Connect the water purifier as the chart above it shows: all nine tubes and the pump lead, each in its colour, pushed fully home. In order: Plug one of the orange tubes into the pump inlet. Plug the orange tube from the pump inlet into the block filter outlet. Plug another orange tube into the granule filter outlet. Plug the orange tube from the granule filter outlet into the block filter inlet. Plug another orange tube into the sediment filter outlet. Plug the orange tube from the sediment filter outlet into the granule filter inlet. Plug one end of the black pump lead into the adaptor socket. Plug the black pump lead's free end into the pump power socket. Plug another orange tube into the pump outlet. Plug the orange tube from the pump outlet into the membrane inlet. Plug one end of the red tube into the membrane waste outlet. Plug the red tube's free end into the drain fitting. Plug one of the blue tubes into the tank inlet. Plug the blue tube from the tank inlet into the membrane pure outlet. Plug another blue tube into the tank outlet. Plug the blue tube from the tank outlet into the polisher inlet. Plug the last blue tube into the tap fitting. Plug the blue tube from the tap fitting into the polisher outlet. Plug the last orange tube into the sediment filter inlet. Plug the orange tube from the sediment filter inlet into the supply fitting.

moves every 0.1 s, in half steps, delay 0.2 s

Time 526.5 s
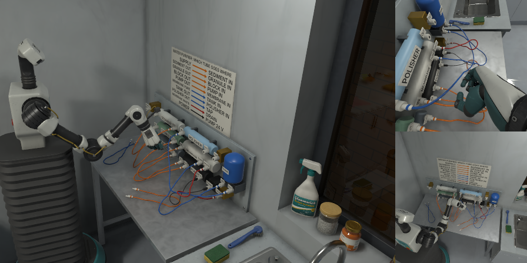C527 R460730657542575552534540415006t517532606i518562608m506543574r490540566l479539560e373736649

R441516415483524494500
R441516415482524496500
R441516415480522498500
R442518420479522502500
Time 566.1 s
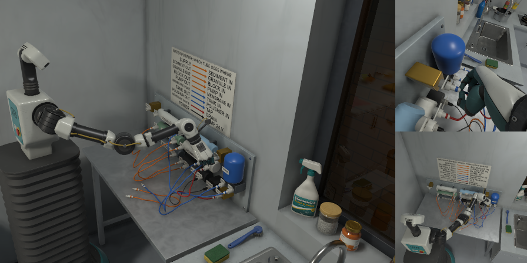C527 R527730626522590538555521419000t514537607i519553610m507544564r490542556l478542551e424704620

Rt505495501i499508499m500499507r500499504l501498506
Rt503496500i499506500m500500503
Rt500499499i499501500m500500502r500500502l500500502
Ri500499500m500501502r500500502l500500501
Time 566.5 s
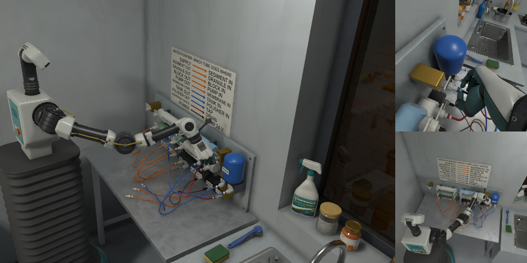C527 R528729627523589539555521419005t518532607i518562608m507543572r490540562l479539558e425703620

R487490495498500500500t499501500r500500502
R471482492492500500500r500500502
R455480490486494499500
R439494497484480497500
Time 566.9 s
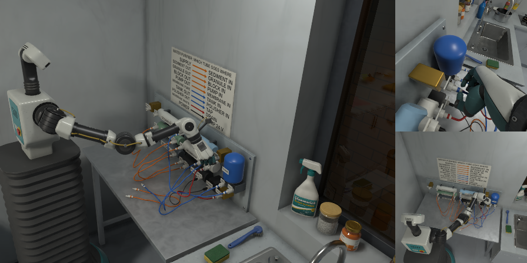C527 R527729626523590538555520419006t518532606i518562608m507544574r490540565l479539559e424706619

R430508503482470496500
R429518507481460492500
R430524509482448488500
R434528512483442486500
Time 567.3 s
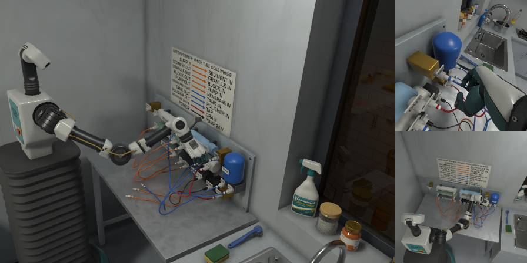C527 R514729625521593529568508427006t517532607i518562608m507544574r490540566l479539559e416721608

R437528515483440486500
R439530517484440488500
R438532519486440491500
R436538521485438495500
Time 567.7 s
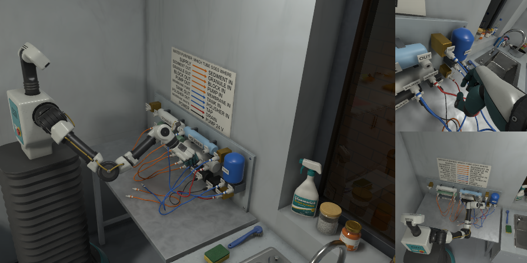C527 R501735628519595525591492460006t517532607i518562608m507544574r490540566l479539559e405730588

R434540520486438497500
R427546523487438501500
R423552526489438506500
R418558529494440509500
